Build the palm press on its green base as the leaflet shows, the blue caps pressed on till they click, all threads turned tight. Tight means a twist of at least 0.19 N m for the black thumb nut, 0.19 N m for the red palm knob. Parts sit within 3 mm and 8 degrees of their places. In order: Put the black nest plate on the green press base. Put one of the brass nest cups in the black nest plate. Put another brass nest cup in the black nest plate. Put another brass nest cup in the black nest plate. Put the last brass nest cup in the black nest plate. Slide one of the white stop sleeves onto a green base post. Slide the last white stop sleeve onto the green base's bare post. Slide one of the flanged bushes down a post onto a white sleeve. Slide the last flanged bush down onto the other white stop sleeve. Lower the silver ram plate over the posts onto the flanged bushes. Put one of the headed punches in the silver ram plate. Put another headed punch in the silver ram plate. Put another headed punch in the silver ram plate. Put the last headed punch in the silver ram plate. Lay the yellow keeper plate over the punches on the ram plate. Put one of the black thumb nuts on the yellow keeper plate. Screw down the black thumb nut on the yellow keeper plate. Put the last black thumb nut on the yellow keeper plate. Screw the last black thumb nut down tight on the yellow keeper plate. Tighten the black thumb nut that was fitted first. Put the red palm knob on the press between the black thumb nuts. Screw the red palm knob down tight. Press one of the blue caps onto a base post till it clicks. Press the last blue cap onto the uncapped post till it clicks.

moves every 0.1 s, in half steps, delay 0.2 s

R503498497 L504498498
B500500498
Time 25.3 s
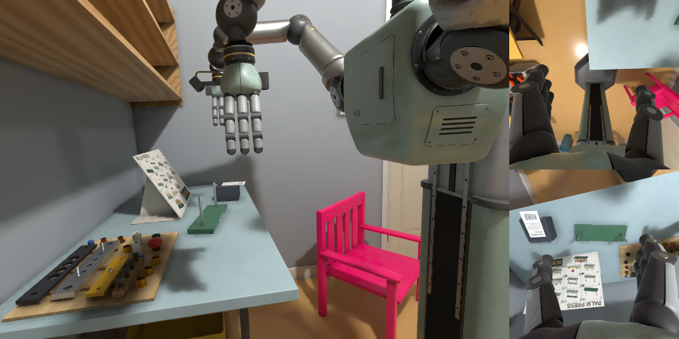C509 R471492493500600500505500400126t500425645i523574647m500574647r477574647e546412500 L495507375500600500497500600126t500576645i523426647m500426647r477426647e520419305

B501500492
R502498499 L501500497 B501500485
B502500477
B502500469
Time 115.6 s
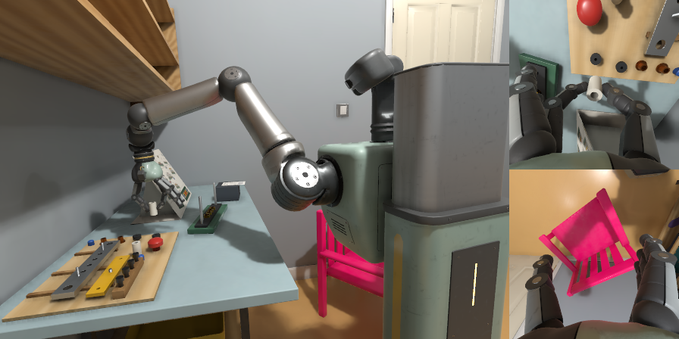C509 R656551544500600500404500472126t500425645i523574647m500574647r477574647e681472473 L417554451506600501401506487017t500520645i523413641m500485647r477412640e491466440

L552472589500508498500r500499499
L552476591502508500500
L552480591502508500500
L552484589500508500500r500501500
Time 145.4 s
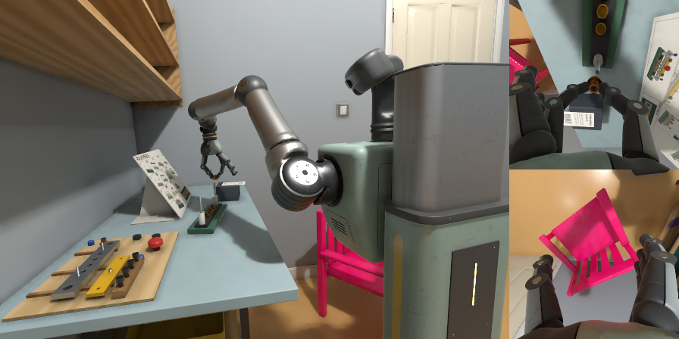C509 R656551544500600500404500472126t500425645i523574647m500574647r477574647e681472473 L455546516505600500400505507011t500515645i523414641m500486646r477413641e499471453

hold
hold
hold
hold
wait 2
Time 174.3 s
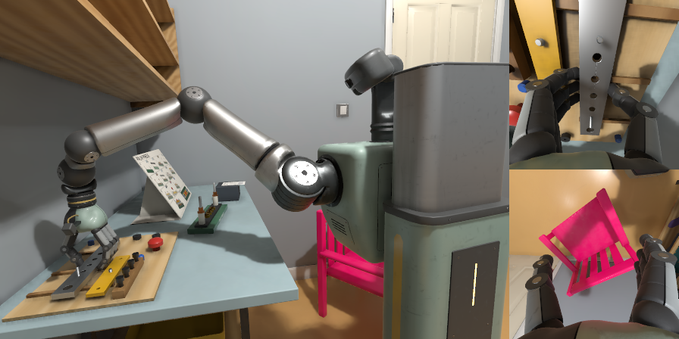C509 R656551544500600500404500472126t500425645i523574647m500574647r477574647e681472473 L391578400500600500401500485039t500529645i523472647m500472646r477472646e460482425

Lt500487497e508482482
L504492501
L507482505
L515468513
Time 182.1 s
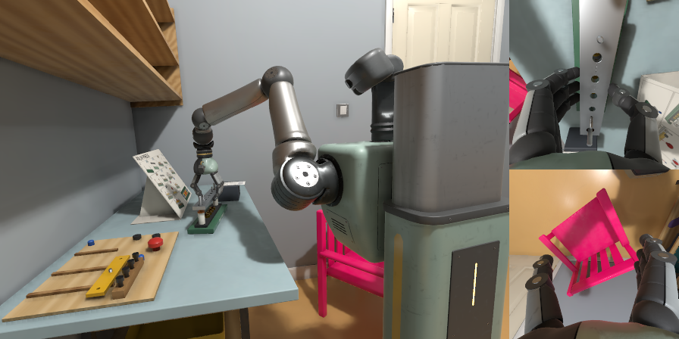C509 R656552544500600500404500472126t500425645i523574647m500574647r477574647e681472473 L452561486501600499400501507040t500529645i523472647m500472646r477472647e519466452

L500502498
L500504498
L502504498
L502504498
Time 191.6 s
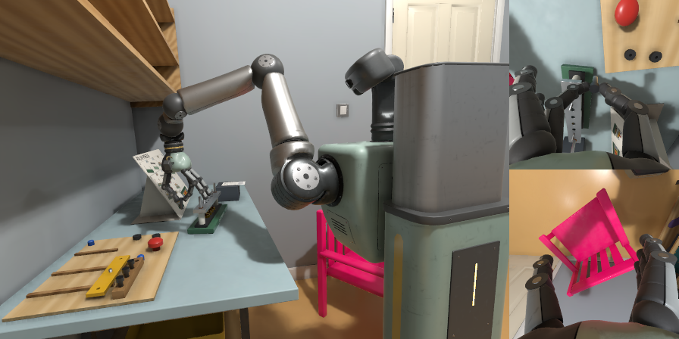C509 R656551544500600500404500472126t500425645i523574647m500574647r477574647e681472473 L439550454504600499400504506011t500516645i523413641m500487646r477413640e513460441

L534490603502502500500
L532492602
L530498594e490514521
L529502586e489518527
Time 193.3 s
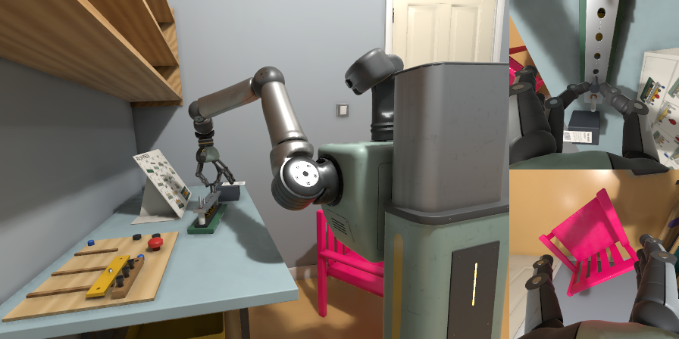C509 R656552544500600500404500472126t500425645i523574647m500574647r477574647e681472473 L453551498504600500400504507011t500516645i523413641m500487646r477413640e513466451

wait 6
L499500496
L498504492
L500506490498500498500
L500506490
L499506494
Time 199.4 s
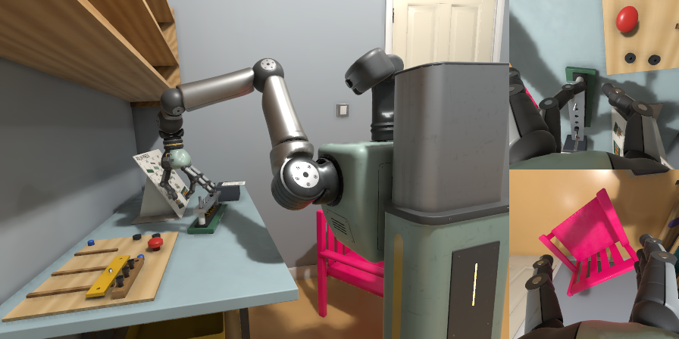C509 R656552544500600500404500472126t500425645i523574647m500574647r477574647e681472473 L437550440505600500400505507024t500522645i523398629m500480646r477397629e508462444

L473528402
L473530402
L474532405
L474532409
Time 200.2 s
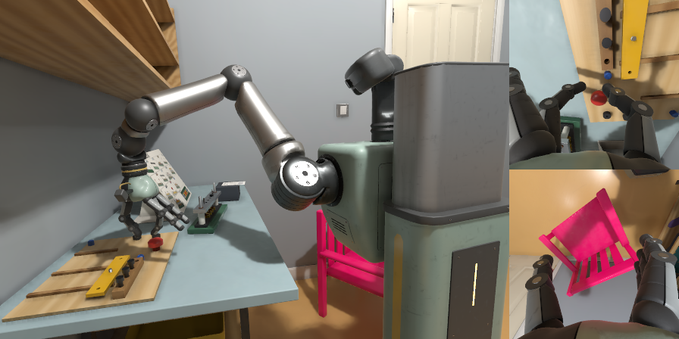C509 R656551544500600500404500472126t500425645i523574647m500574647r477574647e681472473 L425563400505600500400505507024t500522645i523398629m500480646r477397629e483468437

L490512463
L495508477
L497502486
hold
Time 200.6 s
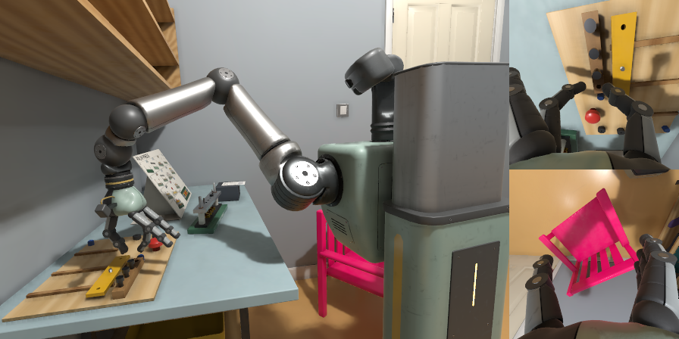C509 R656551544500600500404500472126t500425645i523574647m500574647r477574647e681472473 L422567390505600500400505507024t500522645i523398629m500480646r477397629e478470433

L502498498
hold
hold
hold
hold
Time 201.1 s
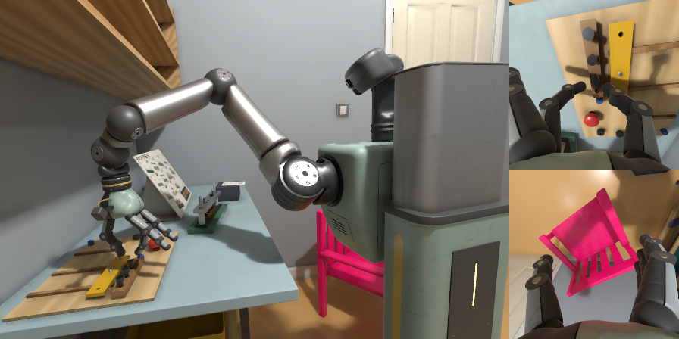C509 R656551544500600500404500472126t500425645i523574647m500574647r477574647e681472473 L422567389505600500400505507024t500522645i523398629m500480646r477397629e477470433

L502500500
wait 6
L502508498e499498494
L502516498e495500497
L502520498e490508502
L500522498
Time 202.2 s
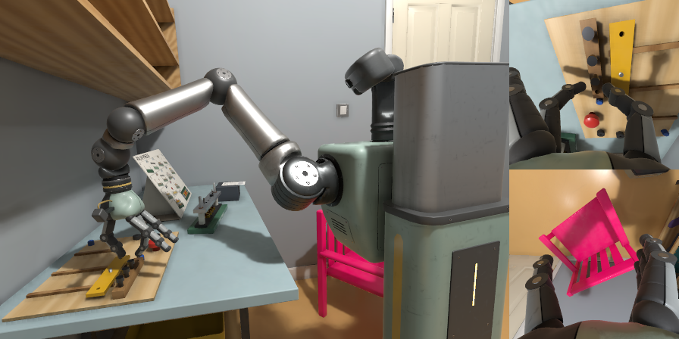C509 R656551544500600500404500472126t500425645i523574647m500574647r477574647e681472473 L422569389505600500400505507024t500522645i523398629m500480646r477397629e477470432

L500518500
L502510500502500502500
hold
hold
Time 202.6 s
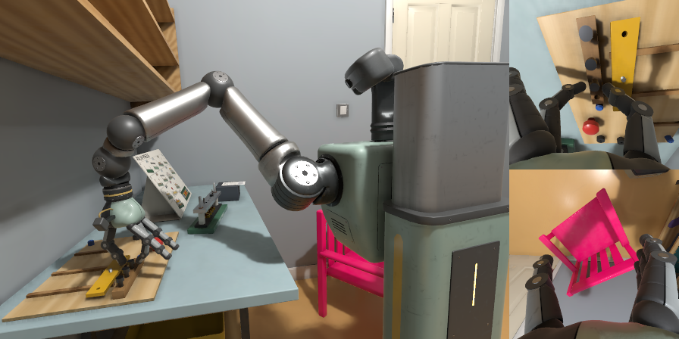C509 R656551544500600500404500472126t500425645i523574647m500574647r477574647e681472473 L422573389504600501400504507024t500522645i523398629m500480646r477397629e475471433

hold
Lt500499500m500501500
Lt500496500m500504500
hold
Lt500496500m500504500
Lt500496500m500504500
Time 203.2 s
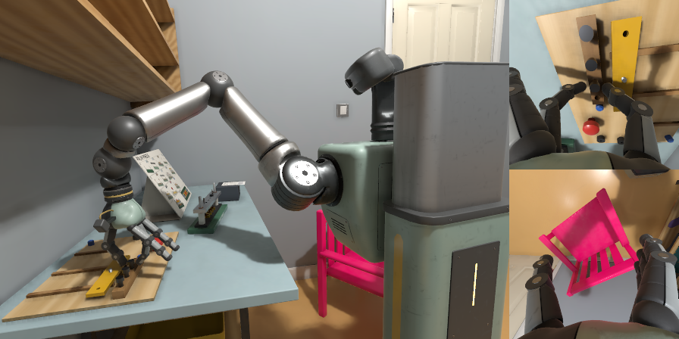C509 R656551544500600500404500472126t500425645i523574647m500574647r477574647e681472473 L422573389504600501400504507021t500520645i523398629m500482646r477397629e475471433

Lt500496500m500504500
Lt500496500m500504500
Lt500499500m500502499
Lt500497499i500504503m500506498r500502502
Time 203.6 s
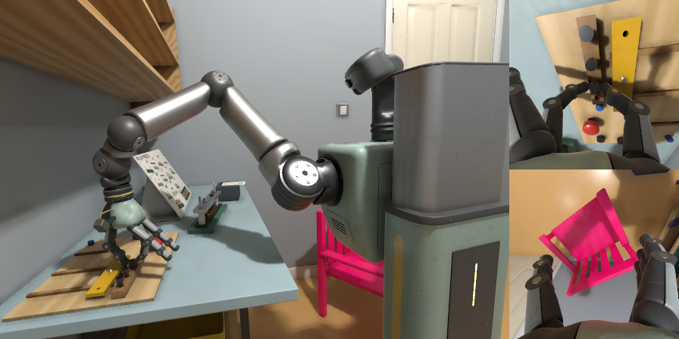C509 R656551544500600500404500472126t500425645i523574647m500574647r477574647e681472473 L422573389504600501400504507014t500516645i523398629m500485647r477397629e475471433

Li500506505m500506497r500505504
Lt500496499i500506505m500507498r500506505
Li500506505r500506505
Li500506505r500506505
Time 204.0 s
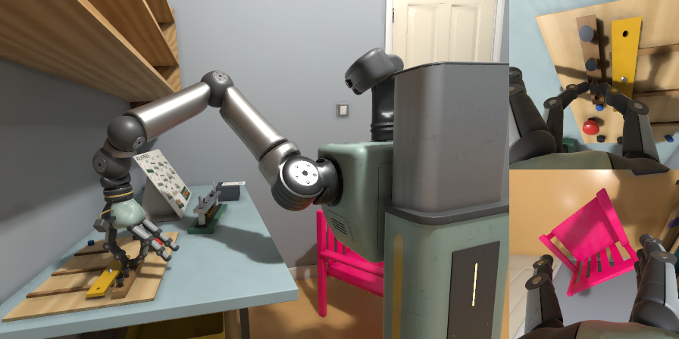C509 R656551544500600500404500472126t500425645i523574647m500574647r477574647e681472473 L422573389504600501400504507012t500516645i523402633m500486646r477401632e475471433

Lt500496498i500507505r500506504
Li500504503r500503502
L500498498
L500486498i500501500r500503501
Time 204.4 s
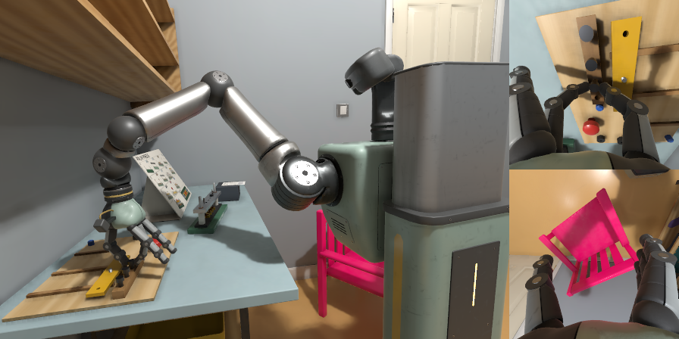C509 R656551544500600500404500472126t500425645i523574647m500574647r477574647e681472473 L422573389504600501400504507012t500516645i523409638m500486646r477408638e475471433

L502472502
L507460515t500496499r500504502
L513456532i500503502r500503502
L518456555
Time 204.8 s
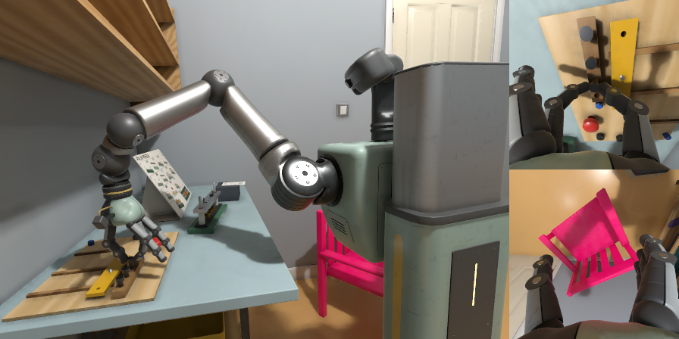C509 R656551544500600500404500472126t500425645i523574647m500574647r477574647e681472473 L422569390504600501400504506012t500516644i523411639m500486646r477411639e478469433

L522458575
L527462586
L530464592
L530466592
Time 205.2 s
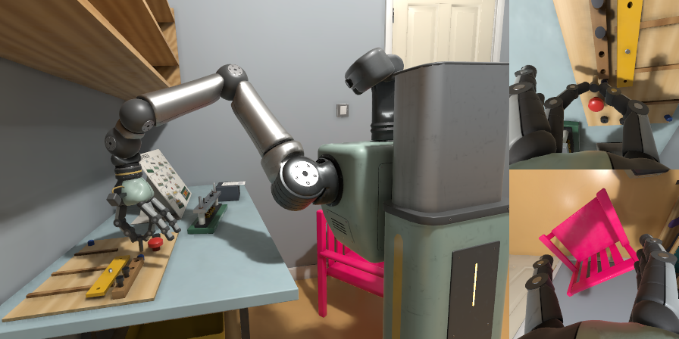C509 R656551544500600500404500472126t500425645i523574647m500574647r477574647e681472473 L426560403504600500400504507012t500516645i523413641m500486646r477413641e491465439

L528468594
L529472596e557488508
L528476594e550488504
L529478596e544492503
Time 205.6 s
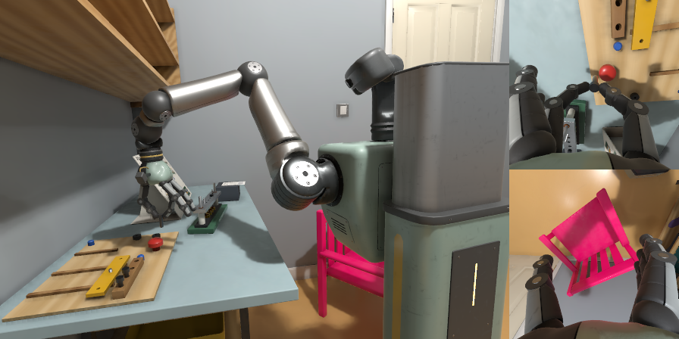C509 R656551544500600500404500472126t500425645i523574647m500574647r477574647e681472473 L433553424504600500400504507012t500516645i523414641m500486646r477414641e504463444

L528482594
L529484596
L529486596
L529490598
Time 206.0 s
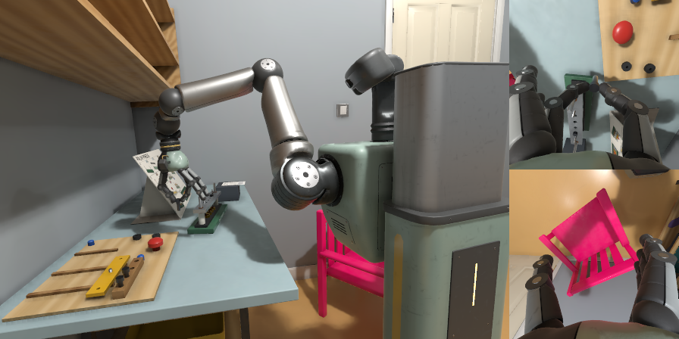C509 R656552544500600500404500472126t500425645i523574647m500574647r477574647e681472473 L439549445504600500400504507012t500516645i523414641m500486646r477414641e514462445

L529494596
L526500593
L526504591
L523506579
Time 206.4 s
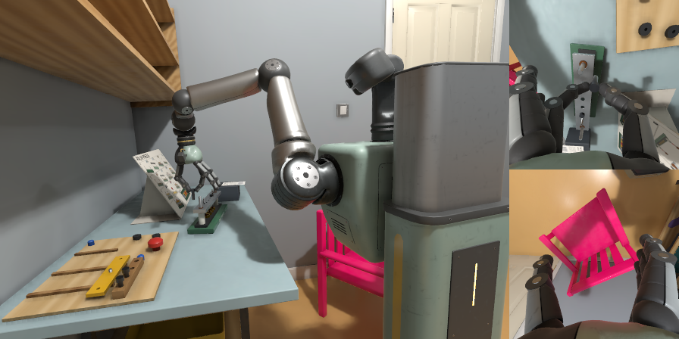C509 R656551544500600500404500472126t500425645i523574647m500574647r477574647e681472473 L446547467504600500400504507012t500516645i523414641m500486646r477414641e517463447

L521508569
L518510554
L513510542
L509508531
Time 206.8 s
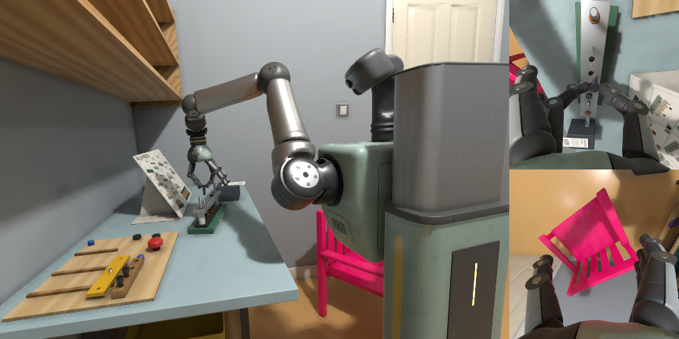C509 R656552544500600500404500472126t500425645i523574647m500574647r477574647e681472473 L451549484504600500400504507012t500516645i523414641m500486646r477414641e516465450

L507506521
L504504509
hold
hold
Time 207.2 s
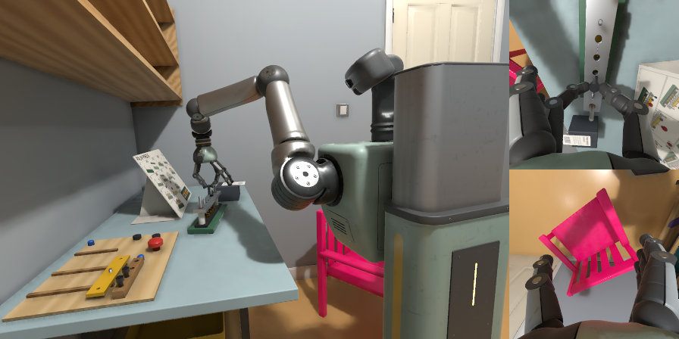C509 R656552544500600500404500472126t500425645i523574647m500574647r477574647e681472473 L453551491504600500400504507012t500516645i523414641m500486646r477414641e516466451

hold
hold
L497498497
hold
hold
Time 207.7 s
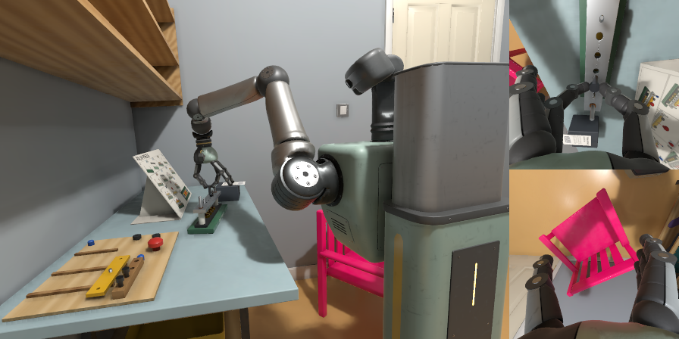C509 R656552544500600500404500472126t500425645i523574647m500574647r477574647e681472473 L453551491504600500400504507012t500516645i523414641m500486646r477414641e516466451

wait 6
L499500496500500498500
L498504492498500498500
L498506490498500498500
L500506490498500498500
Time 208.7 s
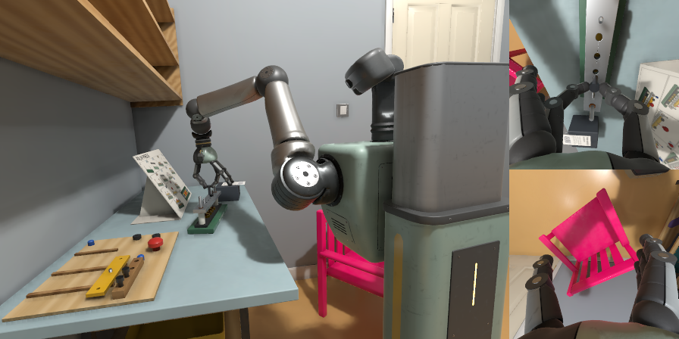C509 R656551544500600500404500472126t500425645i523574647m500574647r477574647e681472473 L452551490505600500400505507012t500516645i523414641m500486646r477414641e515466451

L500506492e491498498
L499506494
L499504496
L502504498
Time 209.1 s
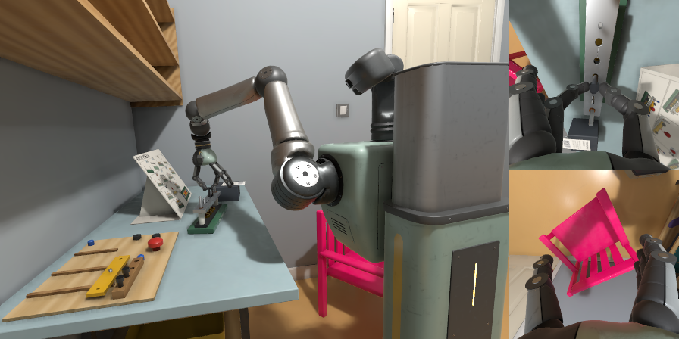C509 R656551544500600500404500472126t500425645i523574647m500574647r477574647e681472473 L452553489506600498400506507012t500516645i523414641m500486646r477414641e515466451

L502504498
L500504498
L500504498
L500504498
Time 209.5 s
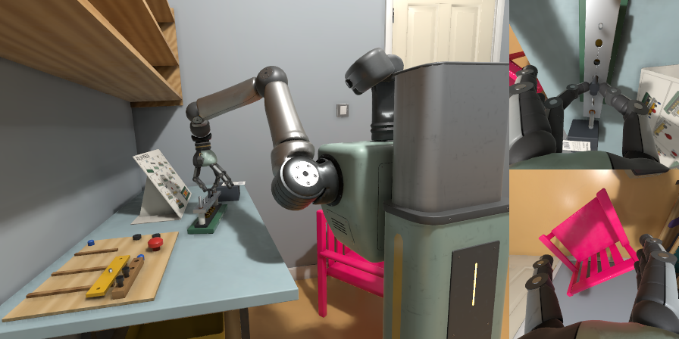C509 R656552544500600500404500472126t500425645i523574647m500574647r477574647e681472473 L453554489506600498400506507012t500516645i523414641m500486646r477414641e515466452

L500504498
L500506498
L500508498
L500508498
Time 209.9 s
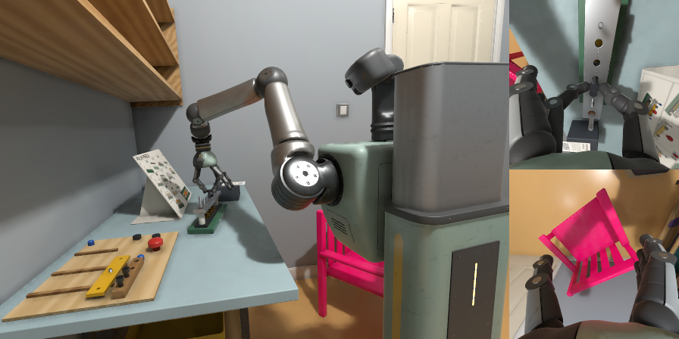C509 R656552544500600500404500472126t500425645i523574647m500574647r477574647e681472473 L453555489506600498400506507012t500516645i523414641m500486646r477414641e515467452

L500508498
L500508498
L500508498
L499508496
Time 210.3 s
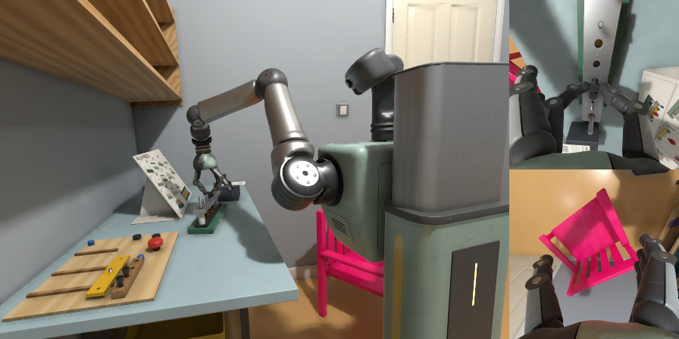C509 R656552544500600500404500472126t500425645i523574647m500574647r477574647e681472473 L452557489506600498400506506012t500516645i523414641m500486646r477414641e515467453

L499508496
L500508498
hold
hold
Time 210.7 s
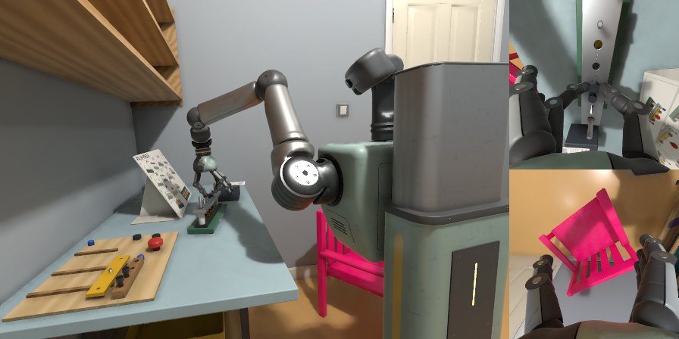C509 R656551544500600500404500472126t500425645i523574647m500574647r477574647e681472473 L452559489506600498400506507012t500516645i523414641m500486646r477414641e515468454

hold
L500498498500502498500t500498499m500504499
Lt500499500m500501500
L500500498500502500500t500501500m500499500
hold
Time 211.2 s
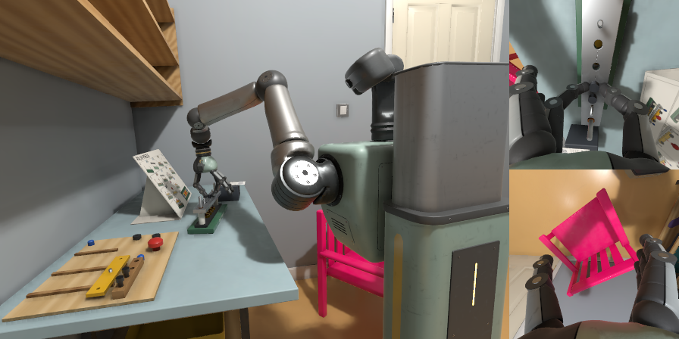C509 R656552544500600500404500472126t500425645i523574647m500574647r477574647e681472473 L452559489506600498400506507012t500516645i523414641m500486647r477414641e514468454

Lt500501500m500499500
Lt500502500
Lt500505500m500496500
Lt500506500
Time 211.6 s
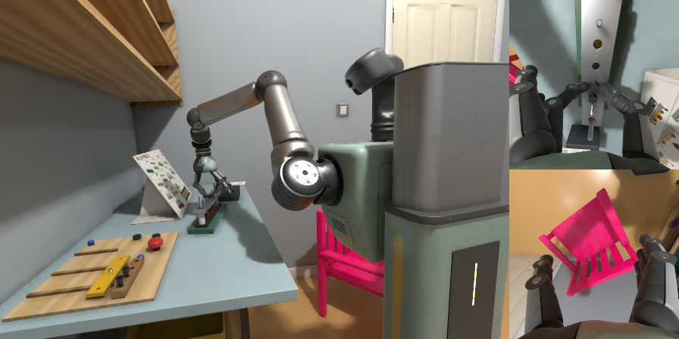C509 R656552544500600500404500472126t500425645i523574647m500574647r477574647e681472473 L452560489506600498401506508015t500517645i523414641m500484647r477414641e515468454

Lt500506500
Lt500505500
L497492488t500501500i500495497r500495497
L495482477500498500500t500499500i500490493r500490493
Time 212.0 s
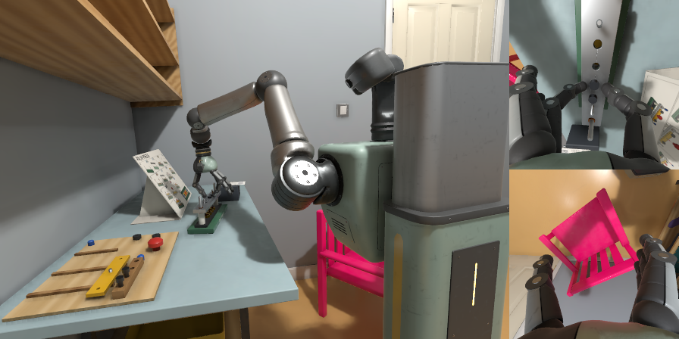C509 R656552544500600500404500472126t500425645i523574647m500574647r477574647e681472473 L452560489506600498401506508023t500522645i523414641m500481647r477414641e515468454

L492470461i500488492r500488492
L486462446i500489492r500489492
L481460430i500492494r500493494
L478462415r500496497
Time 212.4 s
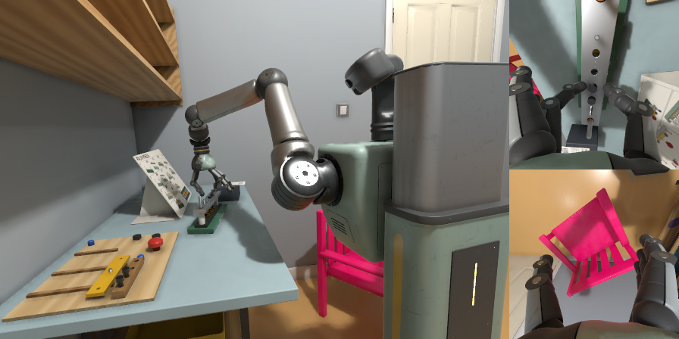C509 R656552544500600500404500472126t500425645i523574647m500574647r477574647e681472473 L451555483506600498400506507024t500522645i523404635m500481647r477403634e516465451

L476468405i500498498
L473478402500498500500
L472490400i500499499
L474500399500500502500
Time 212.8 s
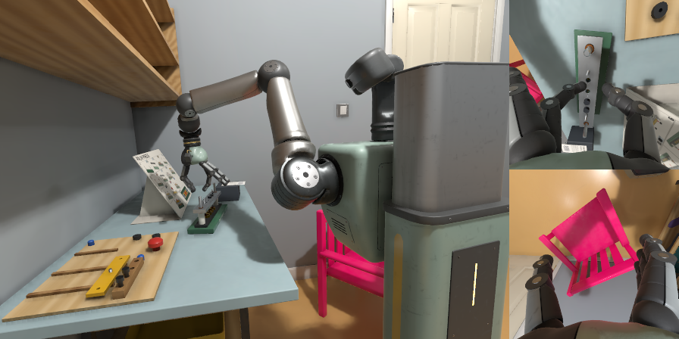C509 R656551544500600500404500472126t500425645i523574647m500574647r477574647e681472473 L446548465506600499400506507023t500522645i523398630m500481647r477398629e516462446

L474510399
L474518399
L475524403e465504497
L475528401
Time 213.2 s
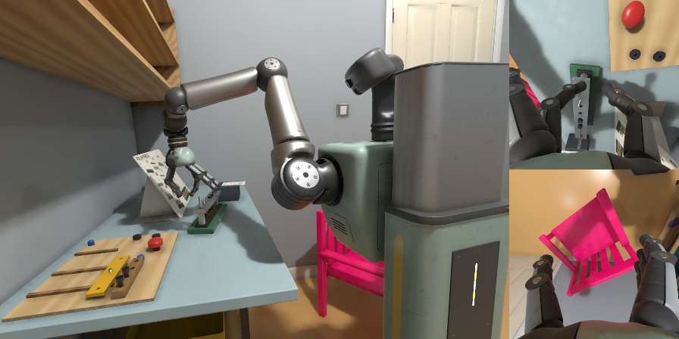C509 R656551544500600500404500472126t500425645i523574647m500574647r477574647e681472473 L440548443505600500400505507023t500522645i523398629m500481647r477398630e512462445

L475530403
L473534403
L475534403
L476534405500500502500
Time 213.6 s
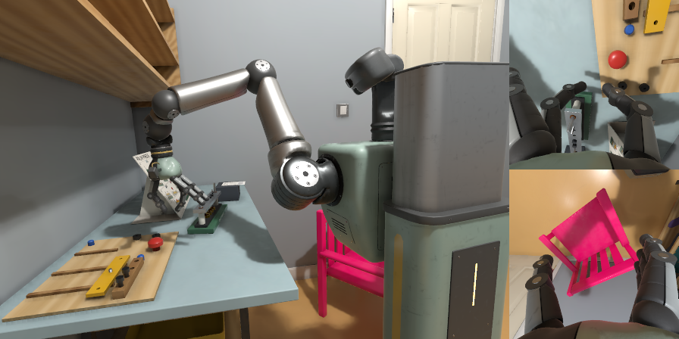C509 R656551544500600500404500472126t500425645i523574647m500574647r477574647e681472473 L434555421505600499400505507023t500522645i523398629m500481647r477398630e501464444

L476532405
L476528407
L480524414
L482518426
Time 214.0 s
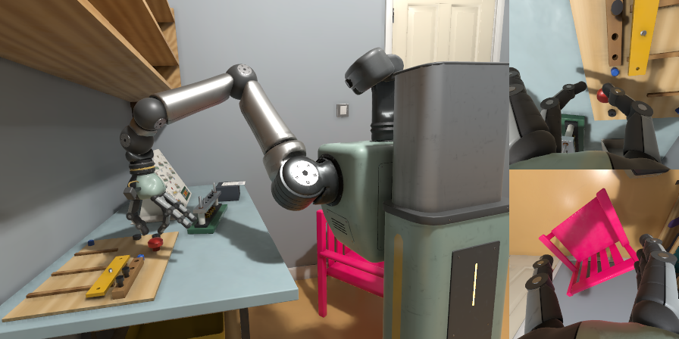C509 R656551544500600500404500472126t500425645i523574647m500574647r477574647e681472473 L429562401505600500400505507023t500522645i523398629m500481647r477398630e486467438

L484512436
L487508448
L491504459
L494502473
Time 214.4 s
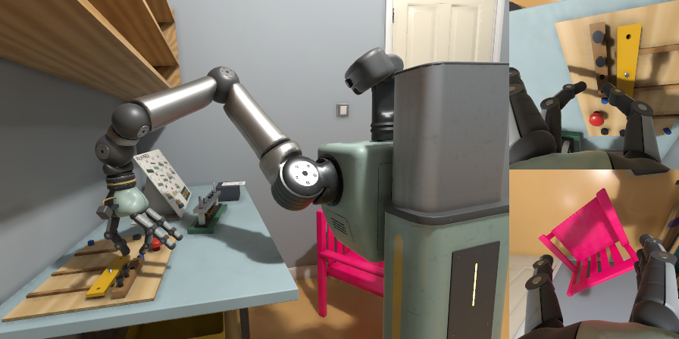C509 R656551544500600500404500472126t500425645i523574647m500574647r477574647e681472473 L424566385505600500400505507023t500522645i523398629m500481647r477398630e477469431

L496500482
hold
hold
hold
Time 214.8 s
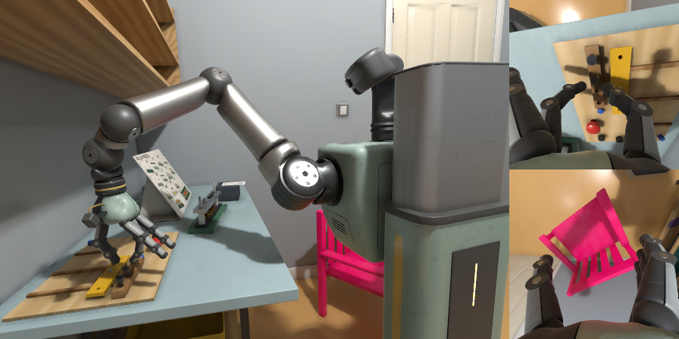C509 R656551544500600500404500472126t500425645i523574647m500574647r477574647e681472473 L423567380505600500400505507023t500522645i523398629m500481647r477398630e474470428

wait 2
L504498499
hold
L502498500
Le505496495
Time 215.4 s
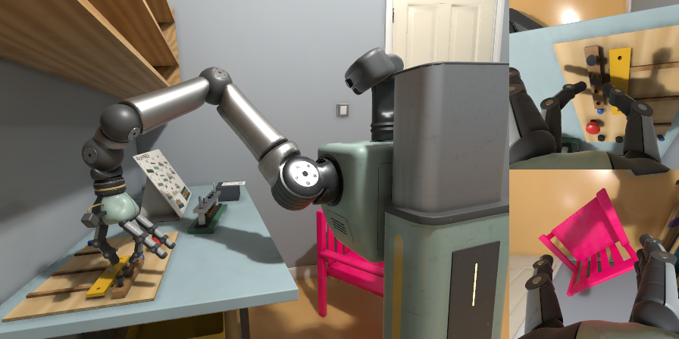C509 R656551544500600500404500472126t500425645i523574647m500574647r477574647e681472473 L423567380504600500400505507023t500522645i523398629m500481647r477398630e475470429

hold
hold
hold
hold
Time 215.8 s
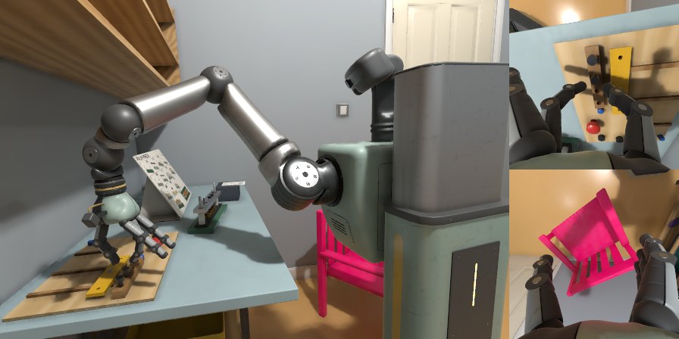C509 R656551544500600500404500472126t500425645i523574647m500574647r477574647e681472473 L423567380505600500400505507023t500522645i523398629m500481647r477398630e475469428

hold
L502508500
L502518500
L500522498
L500522498
